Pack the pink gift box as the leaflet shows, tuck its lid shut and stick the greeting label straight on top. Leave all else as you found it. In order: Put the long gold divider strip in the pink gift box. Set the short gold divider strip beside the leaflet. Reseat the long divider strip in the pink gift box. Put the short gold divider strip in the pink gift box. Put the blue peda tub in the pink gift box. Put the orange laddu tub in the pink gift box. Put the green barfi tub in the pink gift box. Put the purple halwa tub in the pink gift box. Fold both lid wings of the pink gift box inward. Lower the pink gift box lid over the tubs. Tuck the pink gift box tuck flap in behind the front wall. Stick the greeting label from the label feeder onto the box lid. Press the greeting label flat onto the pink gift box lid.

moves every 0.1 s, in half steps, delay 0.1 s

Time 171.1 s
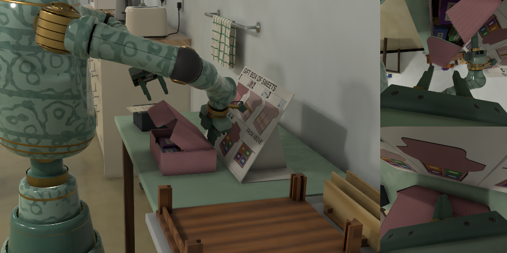C518 R518647664488593535555536424000e497566584 L477606666538554425591465521046e419563769

L500540496501498491500e484550491
L501536497502500493500e481546490
L502534499502500493500e484538491
L501534502502500495500e484534491
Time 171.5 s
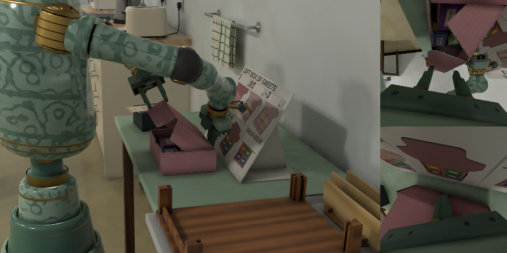C518 R518647664488593535555536424000e497566584 L477614665541553425589460521046e416572767

L503536503502500495500e488528492
L507534502e497518493
L511532502e506510493
L517530504
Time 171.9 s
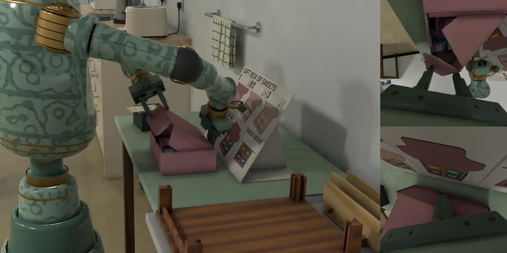C518 R518647664488593535555536424000e497566584 L479621665542552426588457520046e415577765

L522526507
L519526505501498497500
L510526503504498488500
L498526501505500481500
